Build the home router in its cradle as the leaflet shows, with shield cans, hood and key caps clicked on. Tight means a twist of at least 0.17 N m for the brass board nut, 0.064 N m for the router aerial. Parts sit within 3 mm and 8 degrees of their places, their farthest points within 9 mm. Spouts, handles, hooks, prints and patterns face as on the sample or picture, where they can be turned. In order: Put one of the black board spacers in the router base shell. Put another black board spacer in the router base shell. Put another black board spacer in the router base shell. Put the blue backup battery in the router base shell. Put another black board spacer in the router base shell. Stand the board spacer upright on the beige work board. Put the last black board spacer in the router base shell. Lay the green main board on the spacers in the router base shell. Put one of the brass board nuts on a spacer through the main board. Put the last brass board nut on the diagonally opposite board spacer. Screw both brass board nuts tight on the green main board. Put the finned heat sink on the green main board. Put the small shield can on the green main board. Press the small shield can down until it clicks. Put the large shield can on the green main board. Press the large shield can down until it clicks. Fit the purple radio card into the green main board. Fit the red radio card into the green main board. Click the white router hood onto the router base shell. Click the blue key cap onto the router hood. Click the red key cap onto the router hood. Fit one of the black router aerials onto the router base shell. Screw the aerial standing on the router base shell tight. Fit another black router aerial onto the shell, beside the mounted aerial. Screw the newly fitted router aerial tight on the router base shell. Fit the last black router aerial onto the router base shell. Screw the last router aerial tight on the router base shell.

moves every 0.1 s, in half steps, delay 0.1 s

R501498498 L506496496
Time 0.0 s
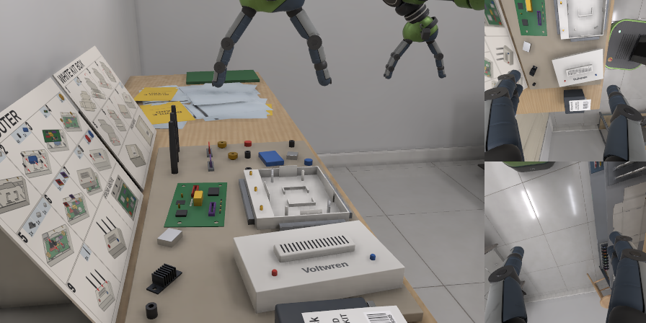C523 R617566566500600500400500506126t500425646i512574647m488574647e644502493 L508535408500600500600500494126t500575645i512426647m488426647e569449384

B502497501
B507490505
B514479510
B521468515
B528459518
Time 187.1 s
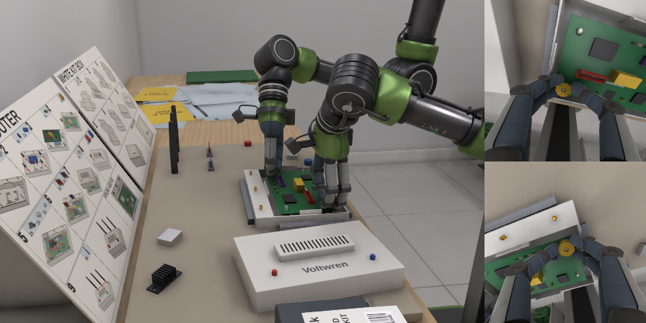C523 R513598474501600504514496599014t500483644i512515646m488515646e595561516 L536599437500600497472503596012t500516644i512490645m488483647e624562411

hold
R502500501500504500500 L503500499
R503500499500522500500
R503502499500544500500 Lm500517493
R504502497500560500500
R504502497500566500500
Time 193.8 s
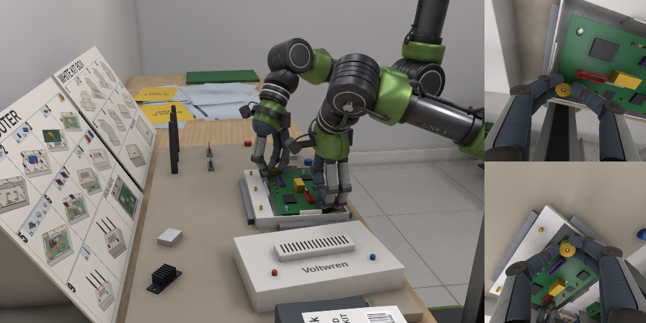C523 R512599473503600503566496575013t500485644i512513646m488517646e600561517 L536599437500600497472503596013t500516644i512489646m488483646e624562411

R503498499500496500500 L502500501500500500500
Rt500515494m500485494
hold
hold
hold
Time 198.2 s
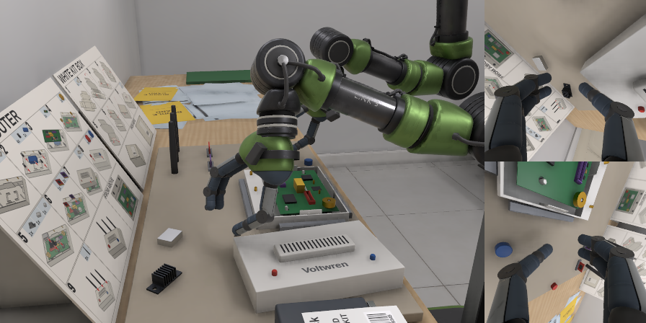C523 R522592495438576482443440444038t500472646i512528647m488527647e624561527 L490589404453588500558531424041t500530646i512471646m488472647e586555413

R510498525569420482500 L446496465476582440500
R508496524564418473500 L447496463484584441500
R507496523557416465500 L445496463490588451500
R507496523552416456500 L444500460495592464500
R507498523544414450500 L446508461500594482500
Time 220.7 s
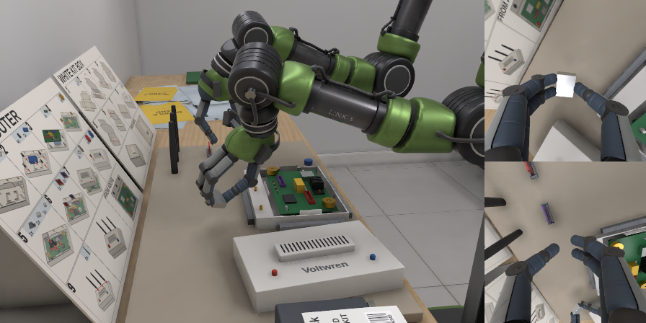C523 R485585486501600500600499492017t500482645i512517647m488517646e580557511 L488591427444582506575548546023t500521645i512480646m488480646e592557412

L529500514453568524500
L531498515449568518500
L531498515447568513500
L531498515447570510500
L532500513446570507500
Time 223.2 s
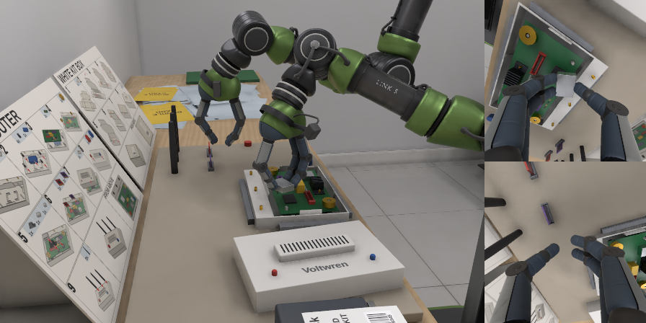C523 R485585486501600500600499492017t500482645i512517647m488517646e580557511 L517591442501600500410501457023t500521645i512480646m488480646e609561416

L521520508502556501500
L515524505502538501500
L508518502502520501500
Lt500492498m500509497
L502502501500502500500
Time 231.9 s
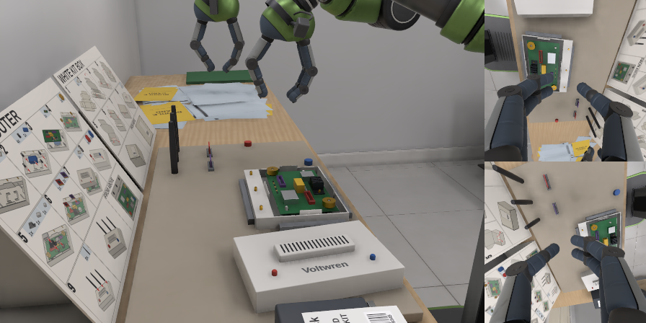C523 R485543486501600500600499492017t500482645i512517647m488517646e580515511 L513547443488599498401488489036t500527645i512474647m488474647e614519414

hold
hold
hold
hold
hold
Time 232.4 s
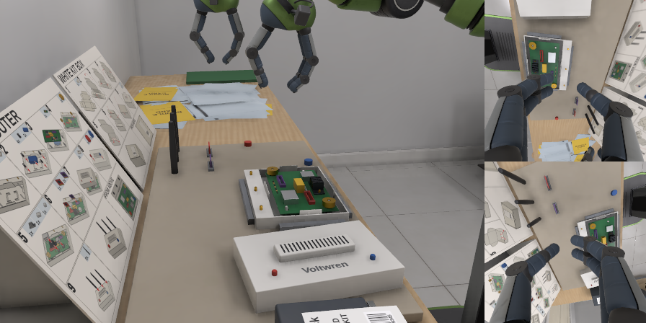C523 R485540486501600500600499492017t500482645i512517647m488517646e580512511 L513544443488599498401488489036t500527645i512474647m488474647e614516414

hold
R500516504501500498500
R497538510501498498500
R491572518500496496500
R487596523499494493500
R484616528500492491500
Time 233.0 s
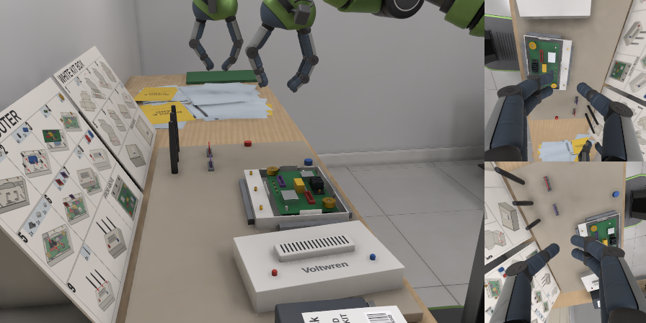C523 R484546487502600500600498493017t500482645i512517647m488517646e581512511 L514544443488599498401488489036t500527645i512474647m488474647e614516414

R484626530500490491500
R483632532500490491500
R483632532500490491500
R482626529500492491500
R485618526499492493500
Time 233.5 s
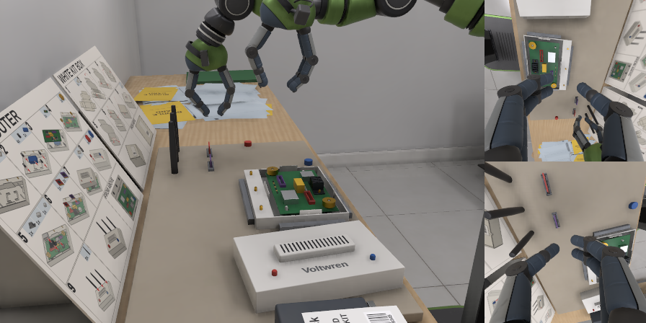C523 R480576494511599501599489501017t500482645i512517647m488517646e575510513 L513544443488599498401488489036t500527645i512474647m488474647e614516414

R488596521500494496500
R495572515499496497500
R498538508
R501516503
hold
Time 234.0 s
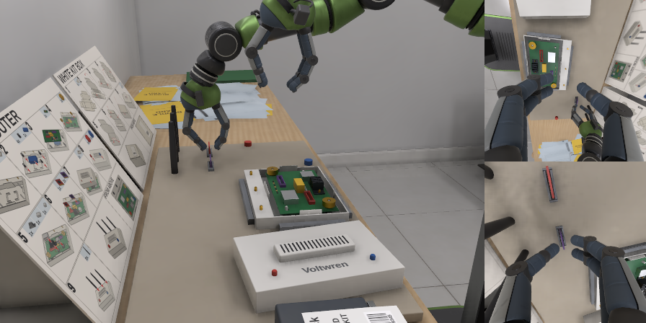C523 R478593498514599501599486504017t500482645i512517647m488517646e568507513 L513544443488599498401488489036t500527645i512474647m488474647e614516414

R503498499
hold
R503500499
R501516498
R499532497
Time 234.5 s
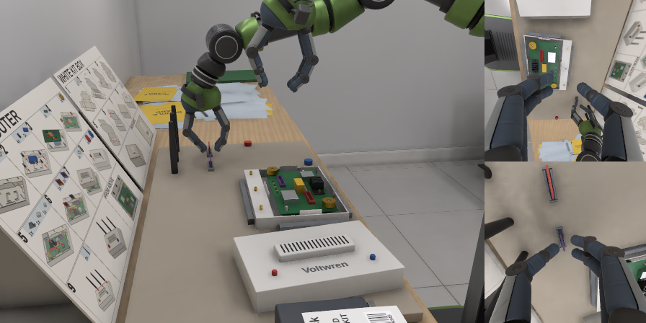C523 R478594498514599501599486504017t500482645i512517647m488517646e568507513 L513544443488599498401488489036t500527645i512474647m488474647e614516414

R499536497
R501532498
R503518499
R503508499
hold
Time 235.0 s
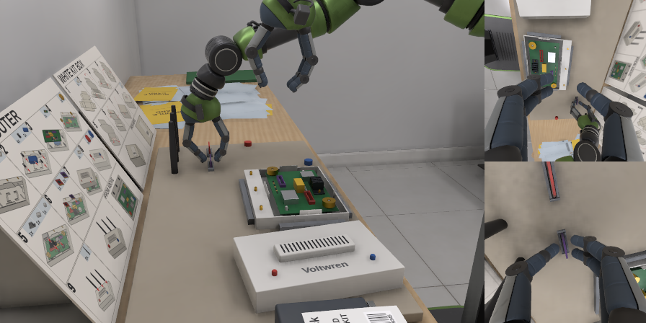C523 R477600498514599501599486504017t500482645i512517647m488517646e564505512 L513544443488599498401488489036t500527645i512474647m488474647e614516414

hold
hold
Rt500505500i500495500m500495500 Lt500509500i500491500m500492499
Lt500517500i500483500m500483499
Rt500505500i500495500m500495500 Lt500524501i500476500m500476500
Rt500505500i500495500m500495500 Lt500526500i500473500m500473500
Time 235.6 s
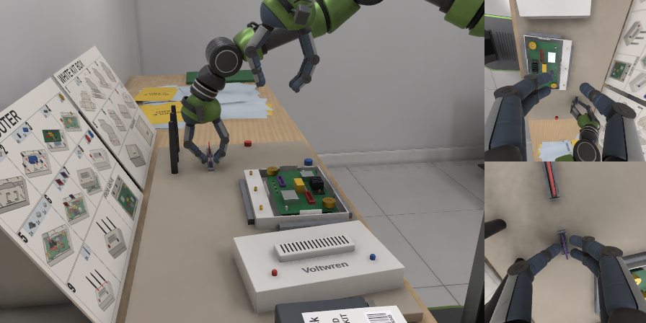C523 R478601498514599501599486504009t500486645i512513647m488513647e564505512 L513544443488599498401488489058t500538645i512463647m488463647e614516414

Rt500505500i500495500m500495500 Lt500527500i500473500m500473500
Rt500505500i500495500m500495500 Lt500521500i500479500m500479500
Rt500505500i500494500m500495500 Lt500515499i500484499m500484499
Rt500505497i500497498m500496498 Lt500508499
Rt500513493i500491495m500490495
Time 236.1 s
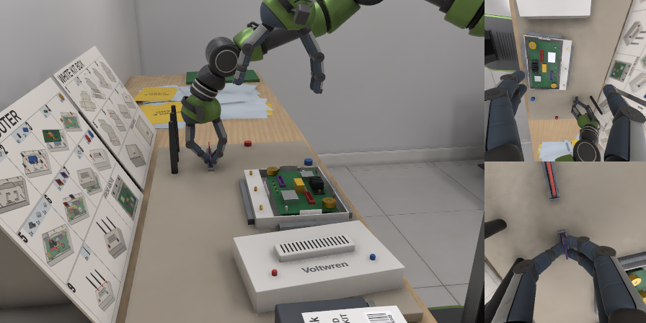C523 R477600498514599501599486504000t500491646i512508647m488508647e564505512 L513544443488599498401488489126t500572646i512428647m488428647e614516414

Rt500520487i500485491m500484491
R503492499t500521488i500484492m500483491 L503506493
R503484499i500484492m500483491 L508516479501498498500
R504468497 L512536457502496496500
R506452496 L518554433503492495500
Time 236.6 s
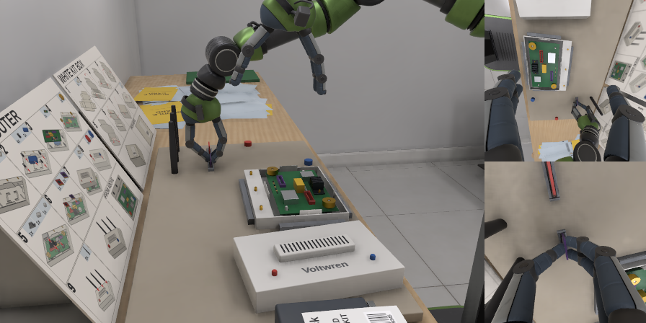C523 R478599498514599501599486504000t500493644i512507646m488507646e565506512 L514546441488599499401488488126t500575645i512426646m488426646e616516413

R519432484500498500500 L523570416501490494500
R540420468 L524580403501490494500
R561424447500496500500 L524586398501490494500
R582446431500496500500 L525588397501490494500
R594470419500496500500 L525588397502488492500
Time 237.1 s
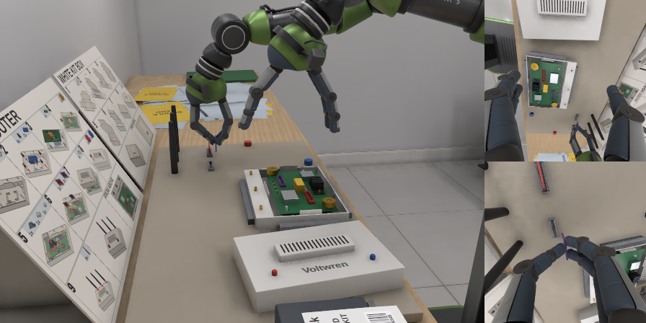C523 R484585492513599501599486505000t500493644i512507646m488507646e579511512 L518562422493600499402493481126t500575645i512426646m488426646e625517410

R602488411500496500500 L525588397502488492500
R602498411500496500500 L523586400501488494500
R604506412500494500500 L523584405499490493500
R597516418 L521574419498492495500
R589532425498496499500 L515560441500494496500
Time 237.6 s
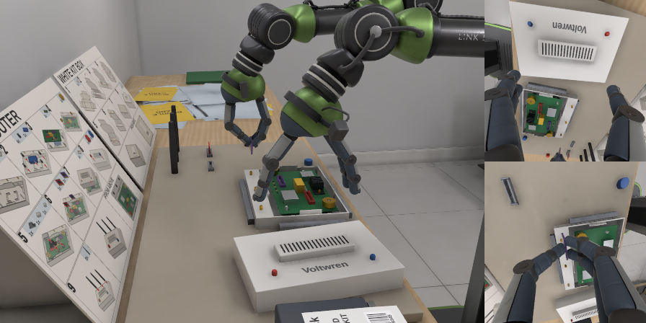C523 R506583473513599502599487509000t500493644i512507646m488507646e594515512 L523581401499600500404499473126t500575645i512426646m488426646e627517411

R567542443 L510540465
R543548465499498497500 L506520483
R521540484 L503506495
hold
R503508499
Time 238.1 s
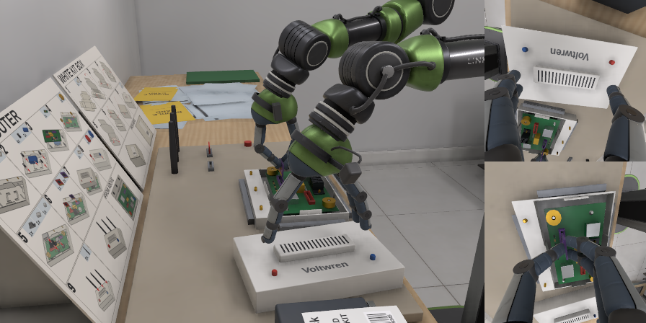C523 R517592463514599502598486510000t500493644i512507646m488507646e596516512 L525588394501600501404501471126t500575645i512426646m488426646e626517411

hold
hold
hold
R499502502499502502500
R498504504
R498508504
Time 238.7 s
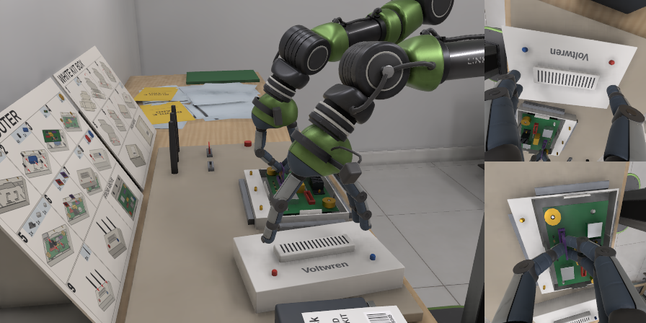C523 R517593463513599501599487510000t500493644i512507646m488507646e596516512 L525588394501600501404501471126t500575645i512426646m488426646e626517411

R499508502500502500500
R502510501
R502510501
R502512501
R502514501
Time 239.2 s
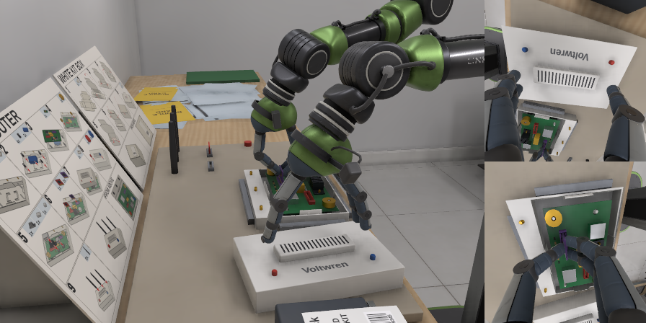C523 R517595463513599501599487509000t500493644i512507646m488507646e596515511 L525588394501600501404501471126t500575645i512426646m488426646e626517411

R501518503
R501520503t500519490i500483492m500482491
R503520504
R504520502
Rt500520489m500483492
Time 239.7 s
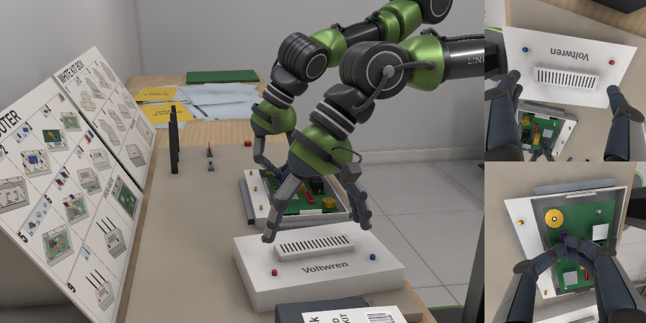C523 R517596463513599501599487509000t500494644i512507646m488508645e595515511 L525588394501600501404501471126t500575645i512426646m488426646e626517411

hold
R503514504
R503508504
R504502502
R504498502
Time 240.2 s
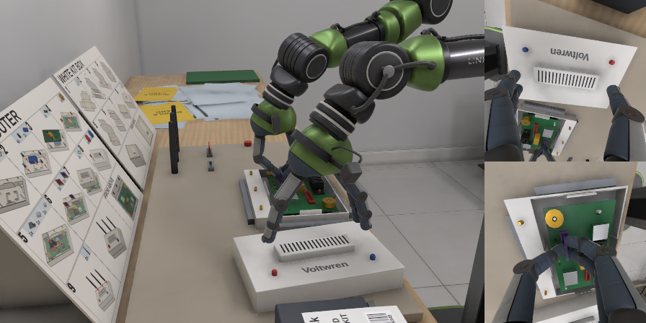C523 R516596463513599501599487509000t500494643i512508646m488508646e595515511 L525588394501600501404501471126t500575645i512426646m488426646e626517411

hold
hold
hold
hold
hold
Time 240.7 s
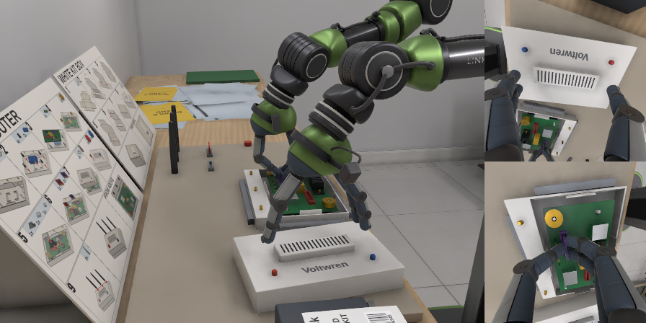C523 R517596463513599501599487509000t500494643i512508646m488508646e595515511 L525588394501600501404501471126t500575645i512426646m488426646e626517411

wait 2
Rt500511495i500490496m500490496
Rt500501500i500499500m500499500
Rt500499500i500501500m500501500
Rt500498500i500502500m500502500
Rt500497499i500503499m500503499
Rt500494500i500507500m500506500
Rt500492501
R502498501
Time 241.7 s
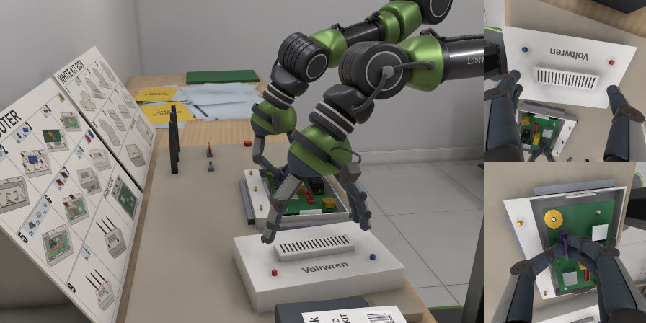C523 R517596463514599501599486509008t500488644i512513646m488513646e596515511 L525588394501600501404501471126t500575645i512426646m488426646e626517411

hold
Rt500498501m500501500
R501490503
R499474506
R488462521502500501500
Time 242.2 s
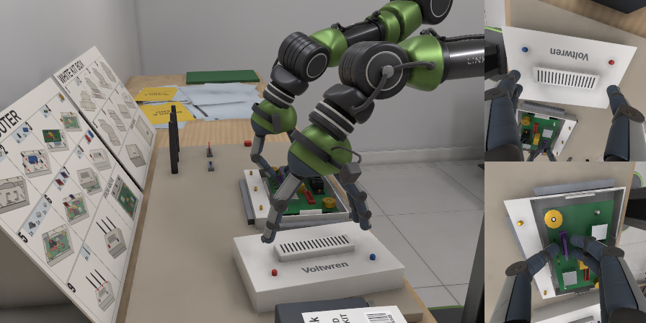C523 R517595464513599501599486509017t500482646i512516647m488516646e596515512 L525588394501600501404501471126t500575645i512426646m488426646e626517411

R469460547504502500500
R449468575507504499500
R432480596509504500500
R423490605509504500500
R421496609511506501500
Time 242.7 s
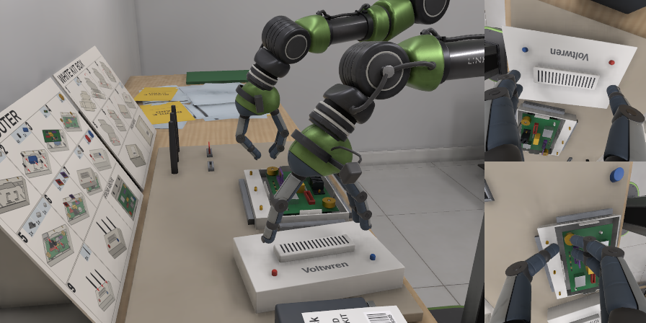C523 R506589479514599505599486506017t500482646i512516647m488516646e592515513 L525588394501600501404501471126t500575645i512426646m488426646e626517411

R421498609511506501500
R423498610511506501500
R423498610511504501500
R423498610511504501500
R425502606510504503500
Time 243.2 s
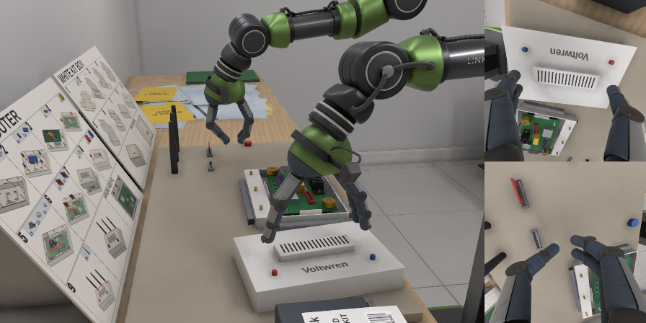C523 R488589502515598512599485501017t500482646i512516647m488516646e580512514 L525588394501600501404501471126t500575645i512426646m488426646e626517411

R428508601510506503500
R441516587508504502500
R456526563506502501500
R476526537
R490518517
